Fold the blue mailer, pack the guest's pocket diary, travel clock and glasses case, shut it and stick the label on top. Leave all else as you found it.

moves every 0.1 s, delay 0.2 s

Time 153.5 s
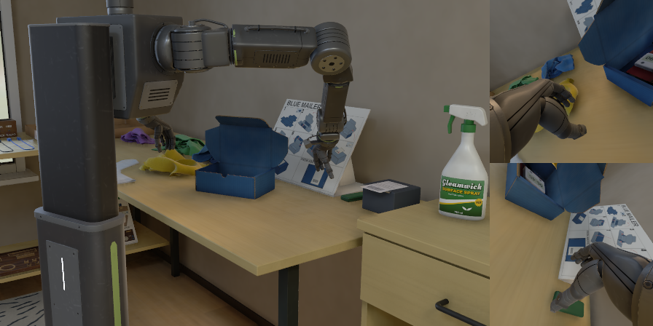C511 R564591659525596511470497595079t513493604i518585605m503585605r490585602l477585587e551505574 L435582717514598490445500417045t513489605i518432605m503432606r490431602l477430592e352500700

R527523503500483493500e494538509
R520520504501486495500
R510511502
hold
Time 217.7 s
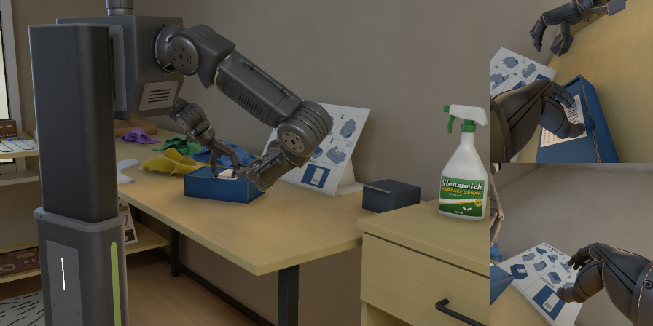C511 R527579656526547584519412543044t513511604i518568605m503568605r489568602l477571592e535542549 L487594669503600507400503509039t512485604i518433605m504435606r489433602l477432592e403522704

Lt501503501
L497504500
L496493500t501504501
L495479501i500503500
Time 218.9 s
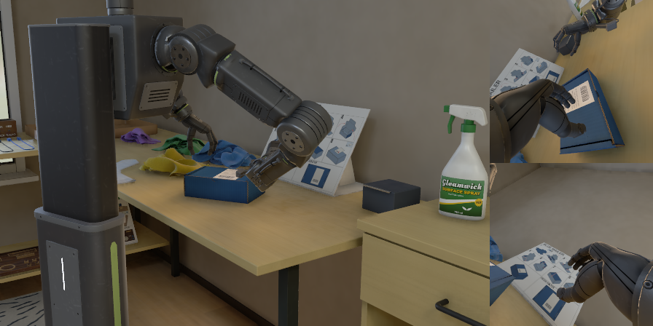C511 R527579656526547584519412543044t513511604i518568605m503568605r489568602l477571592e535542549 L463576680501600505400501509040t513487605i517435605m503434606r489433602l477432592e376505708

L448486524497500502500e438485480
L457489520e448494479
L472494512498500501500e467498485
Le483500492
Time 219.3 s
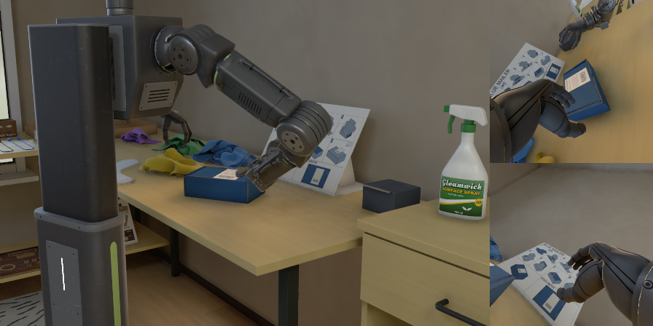C511 R527579656526547584519412543044t513511604i518568605m503568605r489568602l477571592e535542549 L444571689500600501400500509040t513487605i517435605m503434606r489433602l477432592e354499701

L496500501
hold
hold
hold
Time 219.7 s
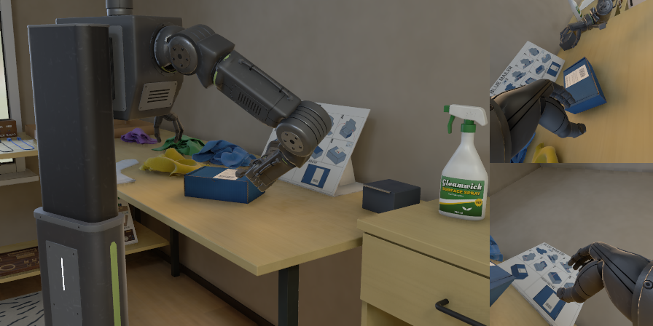C511 R527579656526547584519412543044t513511604i518568605m503568605r489568602l477571592e535542549 L441570690499600500400499509040t513487605i517435605m503434606r489433602l477432592e350499699

hold
hold
R500501499
hold
L500501499
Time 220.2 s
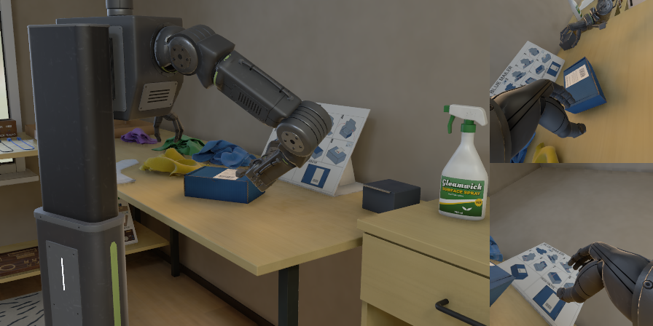C511 R527579656526547584519412543044t513511604i518568605m503568605r489568602l477571592e535542549 L441570690499600500400499509040t513487605i517435605m503434606r489433602l477432592e350499699

hold
hold
hold
hold
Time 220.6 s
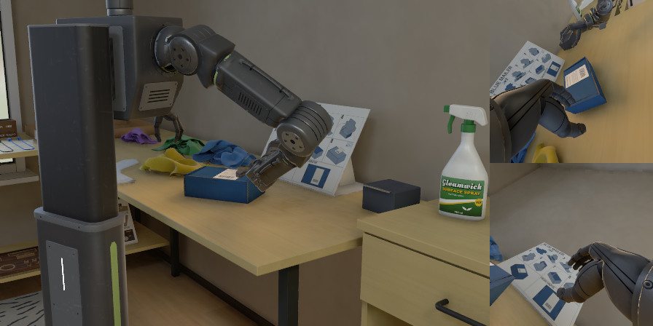C511 R527579656526547584519412543044t513511604i518568605m503568605r489568602l477571592e535542549 L441570690499600500400499509040t513487605i517435605m503434606r489433602l477432592e350499699

hold
hold
hold
hold
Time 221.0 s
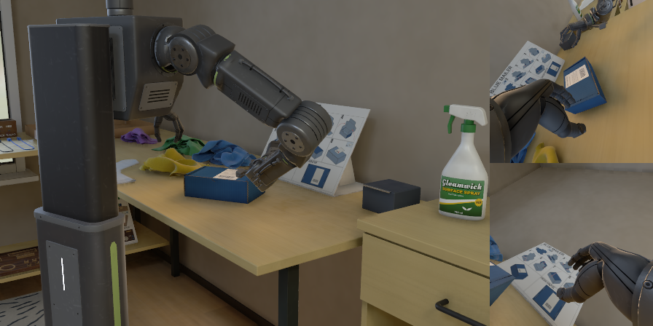C511 R527579656526547584519412543044t513511604i518568605m503568605r489568602l477571592e535542549 L441570690499600500400499509040t513487605i517435605m503434606r489433602l477432592e350499699

done
